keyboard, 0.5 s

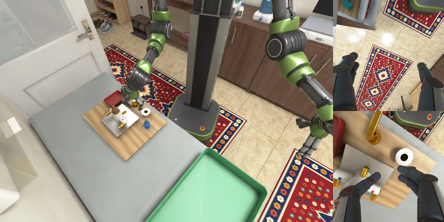R -220 719 571, 0 100 0, 99 0 -14, 37, tips 0 -26 144, 12 27 146, -12 28 146. L 567 688 329, 0 100 0, 41 0 91, 126, tips 0 75 145, 12 -74 147, -12 -74 147. Base. Camera 828, -4 80 60, 100 5 0

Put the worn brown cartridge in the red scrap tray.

R> a64 r43 s19 e19 z12 thumb 0 -10 2 index 0 5 1 middle 0 5 1
